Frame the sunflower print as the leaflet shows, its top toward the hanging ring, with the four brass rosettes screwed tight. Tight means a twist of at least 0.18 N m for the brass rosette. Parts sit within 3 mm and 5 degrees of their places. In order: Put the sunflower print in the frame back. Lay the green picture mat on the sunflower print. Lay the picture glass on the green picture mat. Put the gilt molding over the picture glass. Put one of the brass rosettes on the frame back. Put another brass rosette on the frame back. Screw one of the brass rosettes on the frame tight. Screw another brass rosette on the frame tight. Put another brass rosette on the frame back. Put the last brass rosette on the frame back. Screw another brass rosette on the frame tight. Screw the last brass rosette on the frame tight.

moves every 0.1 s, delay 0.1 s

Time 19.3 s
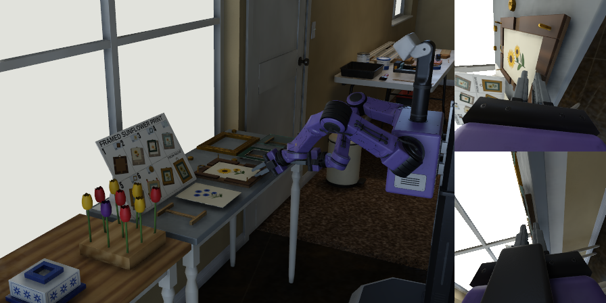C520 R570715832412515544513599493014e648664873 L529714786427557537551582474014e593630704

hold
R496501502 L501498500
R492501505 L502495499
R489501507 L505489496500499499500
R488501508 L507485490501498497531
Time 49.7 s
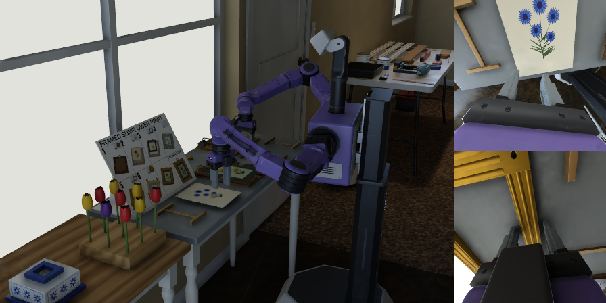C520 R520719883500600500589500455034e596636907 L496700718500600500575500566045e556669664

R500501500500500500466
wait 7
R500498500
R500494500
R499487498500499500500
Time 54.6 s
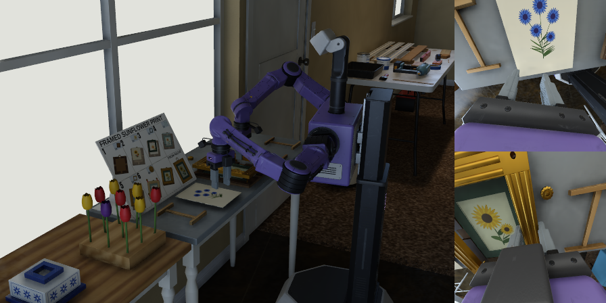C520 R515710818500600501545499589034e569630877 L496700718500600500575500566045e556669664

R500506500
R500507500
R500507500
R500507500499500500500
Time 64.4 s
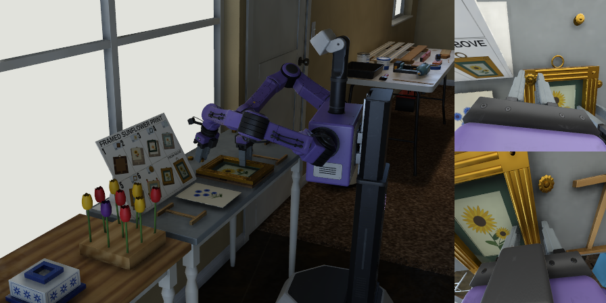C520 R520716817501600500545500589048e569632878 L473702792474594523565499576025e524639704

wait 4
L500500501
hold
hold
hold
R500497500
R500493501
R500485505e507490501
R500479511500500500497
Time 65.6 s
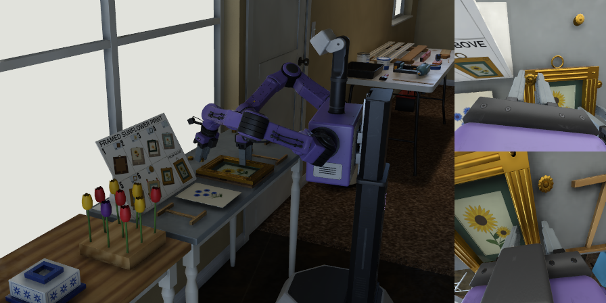C520 R520714817500600500545500589048e569632879 L473702792474594523565499576025e524639704

R499476522500502500500
R498477533500505500500
R496483546500509500500
R495489555501511500500
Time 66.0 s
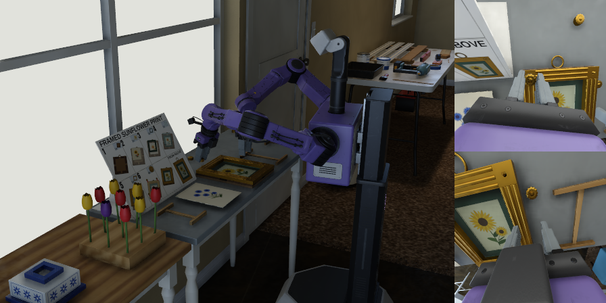C520 R519705828500600499550501587045e577627885 L473702792474594523565499576025e524638704

R495496562501512500500
R495499564501513500500
R495501566500513499500
R495501566500513499500
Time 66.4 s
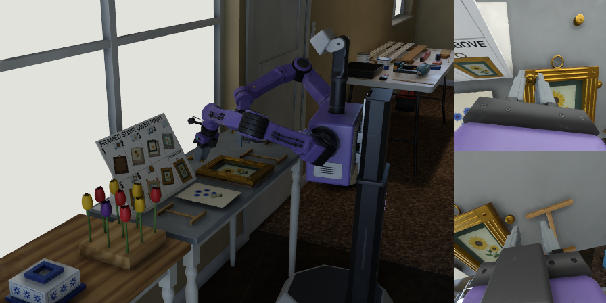C520 R517703848500600500561500579045e583628893 L473702792474594523565499576025e524638704

R495501566500513500500
R495501566501513500500
R494500566501513500500
R494500566501513500500
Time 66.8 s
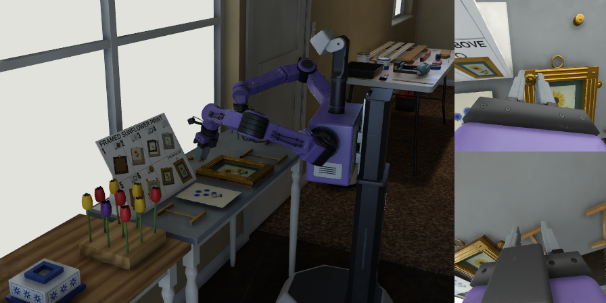C520 R514704875500600499575500566045e592632902 L473702792474594523565499576025e524638704

R494501566501513500500
R495501567501512500500
R495501566501512500500
R495501566501513500500
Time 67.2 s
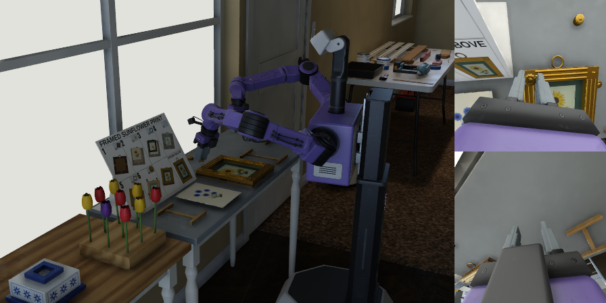C520 R512703896500600499583500555045e594634905 L473702792474594523565499576025e524638704

R495501566501513500500
R494501565501513500500
R494502563501513500500
R494504559501513500500
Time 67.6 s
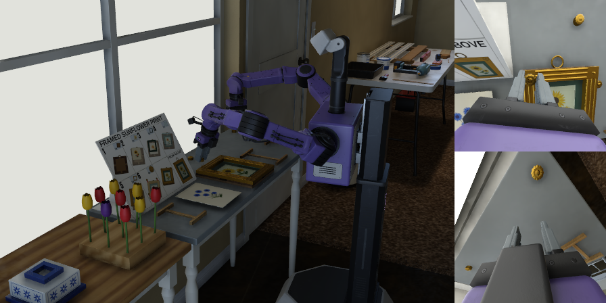C520 R509704920500600499591500541045e592638906 L473702792474594523565499576025e524638704

R495509550501513500500
R496514539501512500500
R497518527501512501500
R497519519501512501500
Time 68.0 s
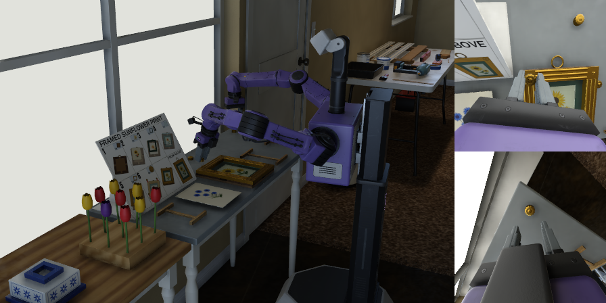C520 R507707938501600499597499525045e584645904 L473702792474594523565499576025e524638704

R498516511501510501500
R498511507500507500500
R499506503
R500503501500502500500
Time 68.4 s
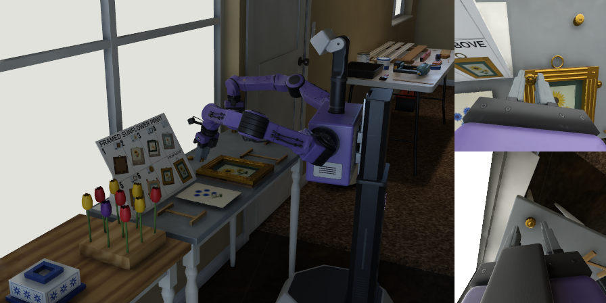C520 R507712942500600499599500514045e581651904 L473702792474594523565499576025e524638704

R500501501
hold
hold
hold
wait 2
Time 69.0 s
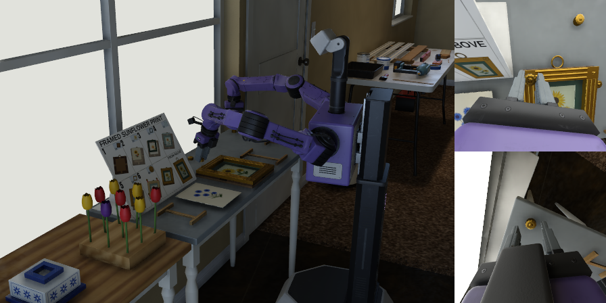C520 R507713943500600499599500513045e581651904 L473702792474594523565499576025e524638704

hold
R501505500
R501510499
R501515499501500500500
R500516500
R500514500
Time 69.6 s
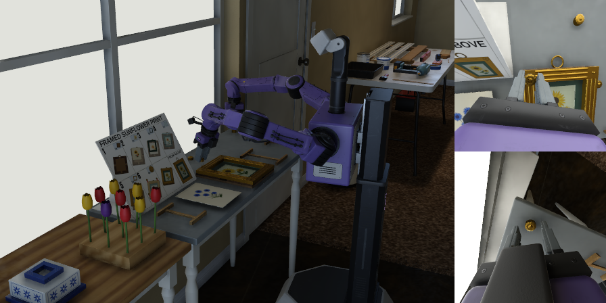C520 R507716942500600500599500513045e581652905 L473702792474594523565499576025e524638704

R500510500
hold
hold
hold
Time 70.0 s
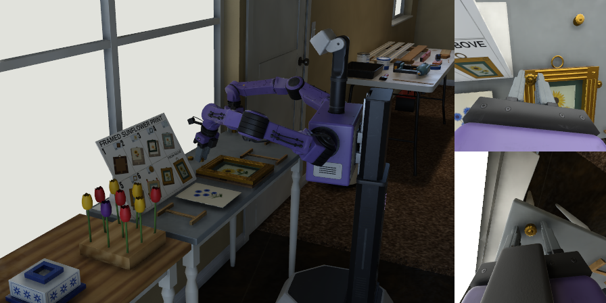C520 R507719942500600500599500513045e581653905 L473702792474594523565499576025e524638704

R500501500500500500468
hold
hold
hold
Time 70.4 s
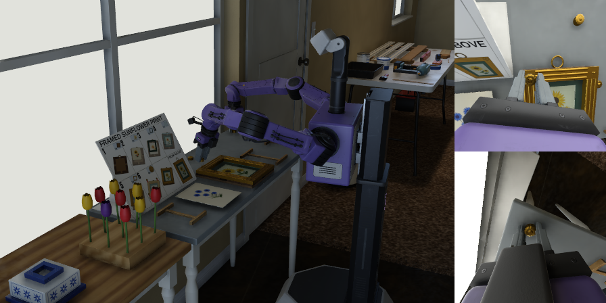C520 R507719942500600500599500513024e581653905 L473702792474594523565499576025e524638704

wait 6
R500498500
R500493499500499500500
R501485498500496500500
R502476495500492500500
R503469489500487500500
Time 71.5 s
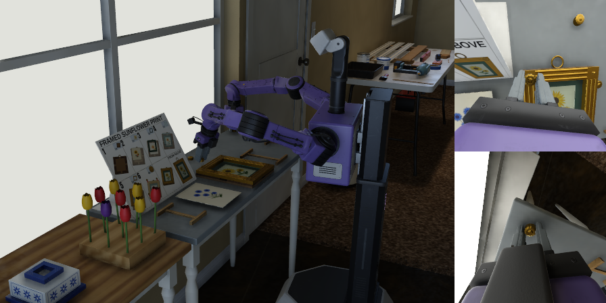C520 R507716942500600500599500516024e582650905 L473702792474594523565499576025e524638704

R505465481500482500500
R508469469500480499500e521472501
R511475459500479499500e525471501
R513484447499479499500
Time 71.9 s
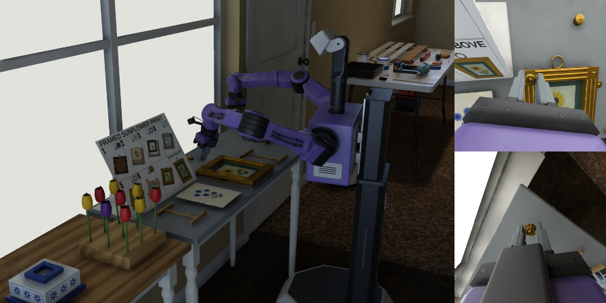C520 R509706936500600501594500534024e587644905 L473702792474594523565499576025e524638704

R515492440499479500500
R516498435499479500500
R517500433499479499500
R517500432499479499500
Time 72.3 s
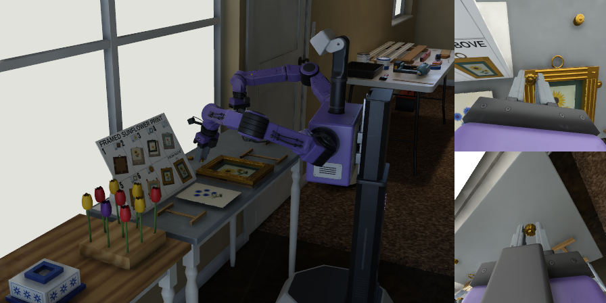C520 R514701916499600501582500558024e597636907 L473702792474594523565499576025e524639704

R517500432499479499500
R516500432499479500500
R517501432499479500500
R517501432499479499500
